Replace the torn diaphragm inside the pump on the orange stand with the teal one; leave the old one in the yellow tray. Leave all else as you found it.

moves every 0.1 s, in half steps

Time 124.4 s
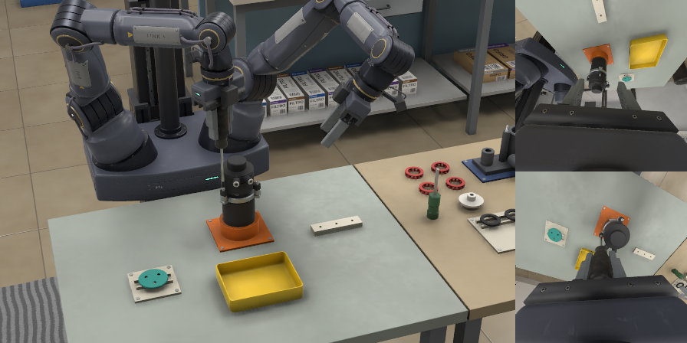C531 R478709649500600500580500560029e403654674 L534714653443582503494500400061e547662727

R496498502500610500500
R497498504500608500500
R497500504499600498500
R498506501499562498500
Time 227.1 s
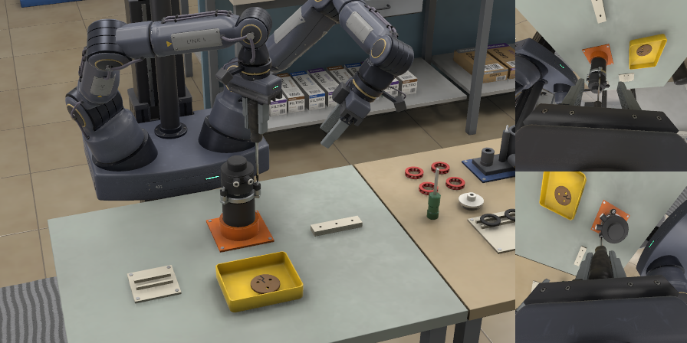C531 R497709655500600500420500559029e421663668 L534714653443582503494500400061e546661726

R498498501500392500500
R498500501500398500500
R497508504499438498500
R496514502499484498500
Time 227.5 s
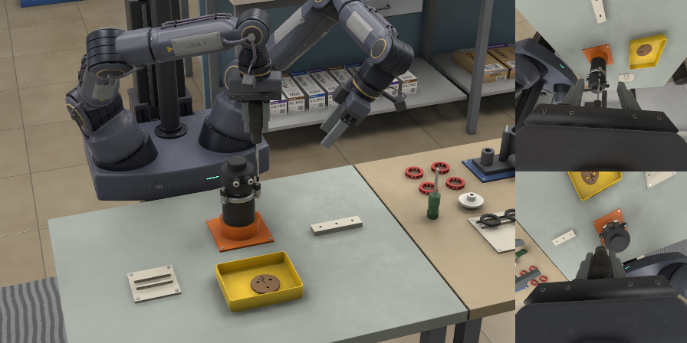C531 R497710655500600500400500506029e421666664 L534714653443582503494500400061e546661726

R496510502500542500500
R498506501500586500500e502494508
R498506501500606500500
R498506501500608500500
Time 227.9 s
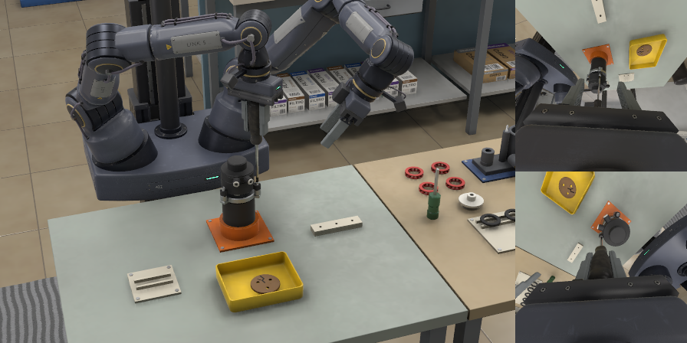C531 R497710655500600500421500561029e420664666 L534714653443582503494500400061e546662726

R498506501500612500500
R498506501500612500500
R498506501500610500500e500488513
R498506501499610498500
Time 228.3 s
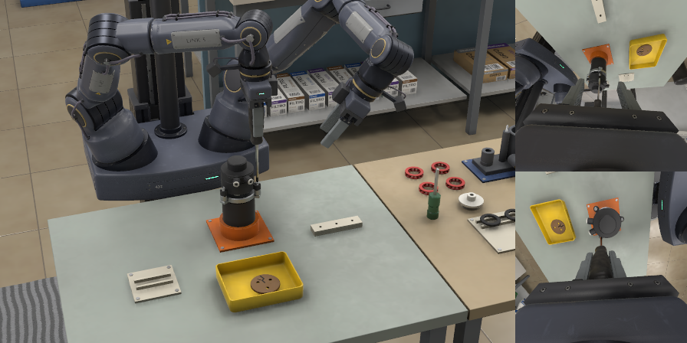C531 R497710655500600500491500600029e421661670 L534714653443582503494500400061e546661726

R496506502499610498500
R498506501500610500500
R498506501500612500500
R498506501500612500500e503492514
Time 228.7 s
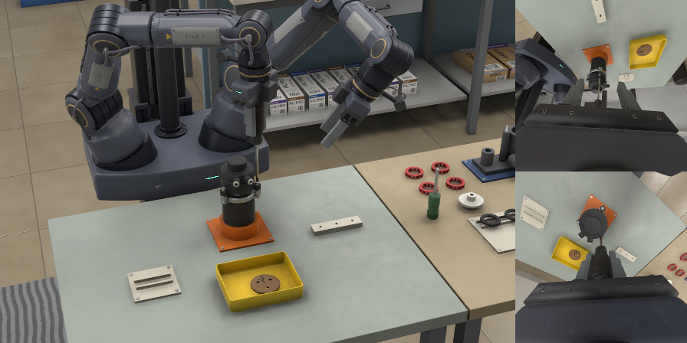C531 R497710655500600500566500575029e421657674 L534714653443582503494500400061e546661726

R498506501499610498500
R498506501499610498500
R498506501500610500500
R498504501500604500500
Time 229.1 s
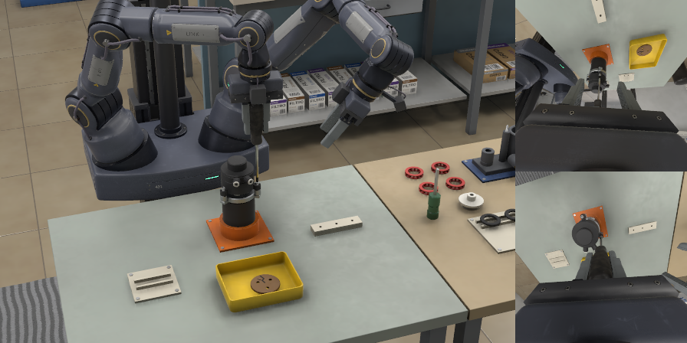C531 R497710655500600500600500506029e422655678 L534714653443582503494500400061e546661726

R498496501499566498500
R496490502499520498500
R496488502499462498500
R496492502500416500500
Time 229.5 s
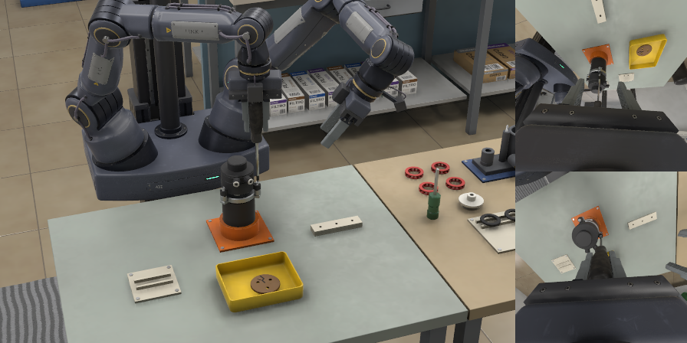C531 R497709655500600500600500508029e422654680 L534714653443582503494500400061e546661726

R496496502500396500500e498514474
R499498503500390500500
R498498501500392500500
R496498502498392501500
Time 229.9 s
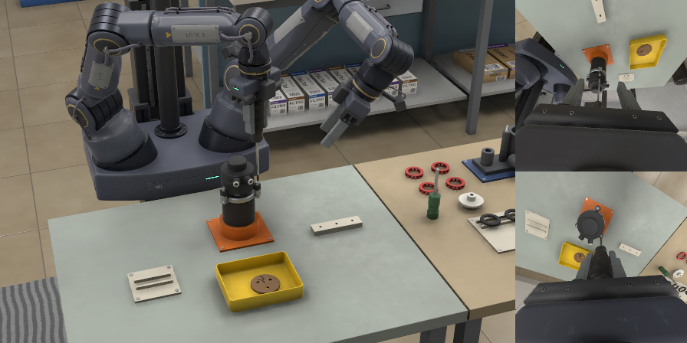C531 R497709655500600500564500577029e422657675 L534714653443582503494500400061e546661726

R496498502498392501500
R496500502500390500500
R498500501500392500500e499520476
R496498502500390500500
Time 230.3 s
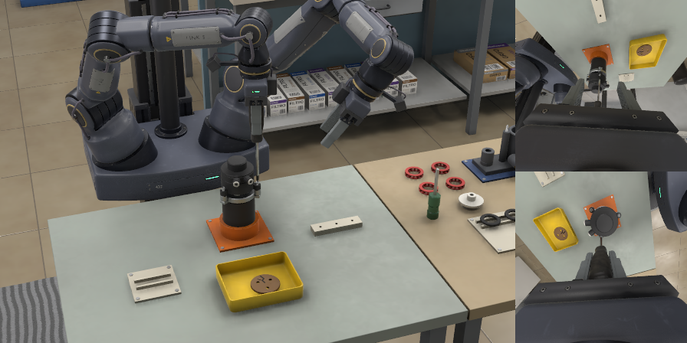C531 R497709655500600500487500599029e421660671 L534714653443582503494500400061e546661726

R496498502500390500500
R497498504500392500500
R497498504500392500500
R498498501500392500500
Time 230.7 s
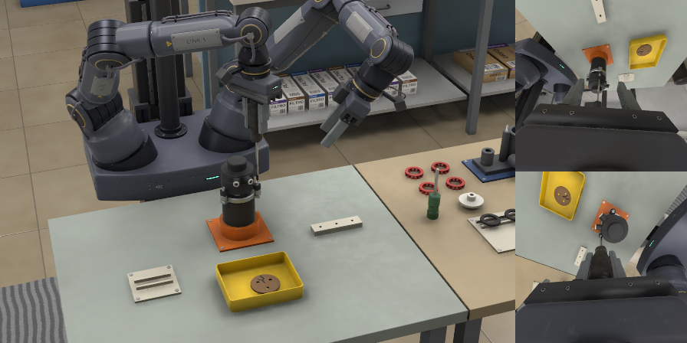C531 R497709655500600500420500560029e421663668 L534714653443582503494500400061e546661726

R498498501500390500500e503520479
R496500502500398500500
R496508502499436498500
R496514502499484498500
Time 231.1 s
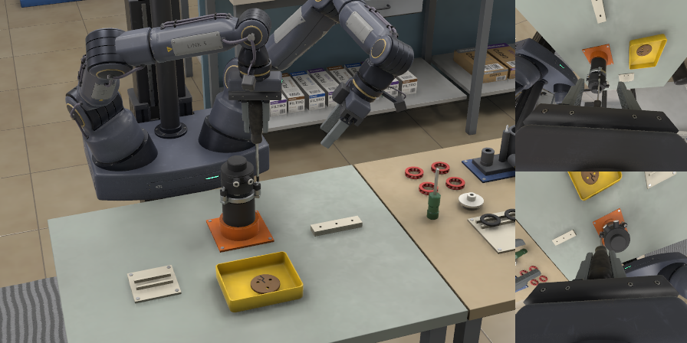C531 R497710655500600500400500506029e420666664 L534714653443582503494500400061e546661726

R496510502500542500500
R498506501500586500500
R498506501500608500500e502490513
R498506501500608500500
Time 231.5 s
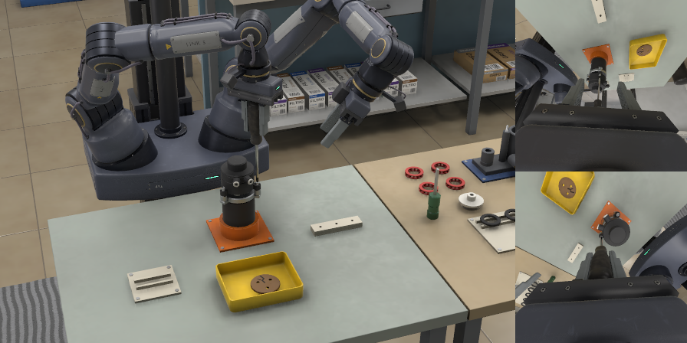C531 R497710655500600500422500562029e420664666 L534714653443582503494500400061e546661726

R498504501500610500500
R498504501500610500500
R498504501500612500500
R498504501500608500500e503490514
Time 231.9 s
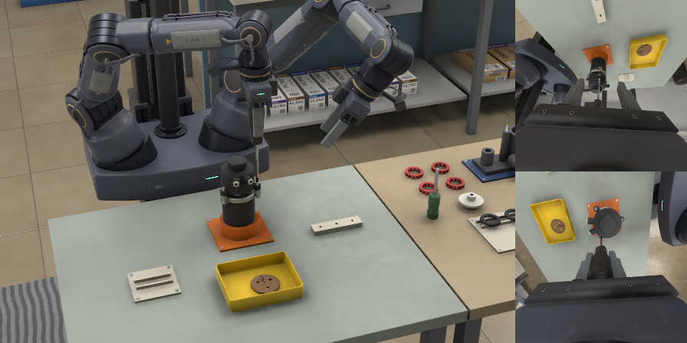C531 R497710655500600500480500598029e421661670 L534714653443582503494500400061e546661726

R496504502499612498500
R496504502499612498500
R499504503500610500500
R499504503500610500500
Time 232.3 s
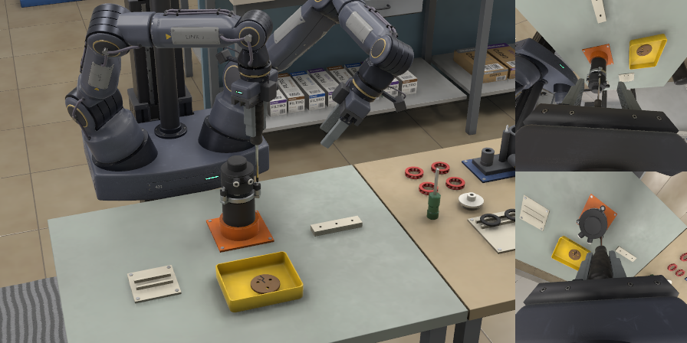C531 R497710655500600500558500582029e421658674 L534714653443582503494500400061e546661726

R498504501500610500500e504492513
R498504501499610498500
R498504501499610498500
R498504501499602498500
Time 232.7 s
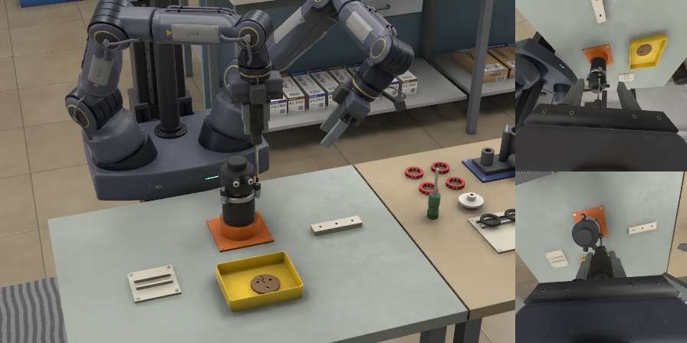C531 R497711655500600500600500506029e422655678 L534714653443582503494500400061e546661726

R498504501500568500500
hold
hold
R496504502499502498500
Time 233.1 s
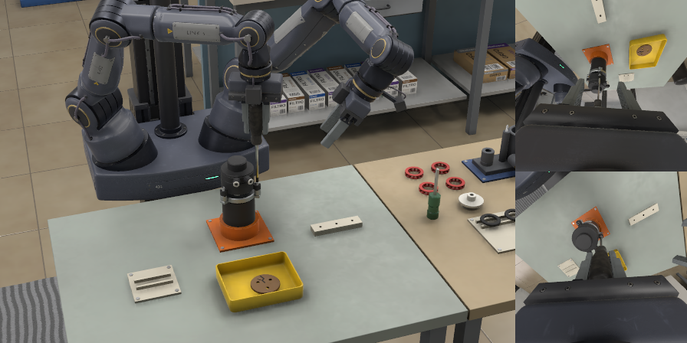C531 R497711655500600500599500486029e423654680 L534714653443582503494500400061e546661726

hold
hold
R498496501
R498490501500494500500
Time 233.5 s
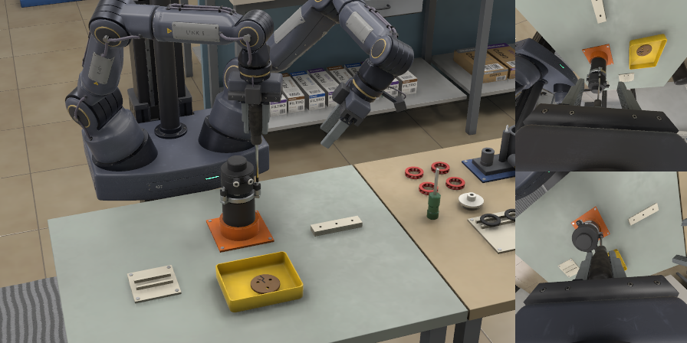C531 R497710655500600500599500487029e423654680 L534714653443582503494500400061e546661726

R498488501500456500500
R496492502500416500500
R496498500500396500500
R496498502500392500500e495514476
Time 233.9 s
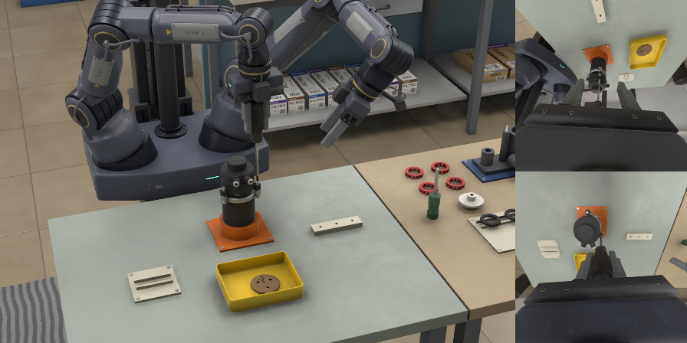C531 R497709655500600500589500546029e422655678 L534714653443582503494500400061e546661726

R496498502500390500500
R498498501500390500500
R499498503500390500500
R496498502500394500500
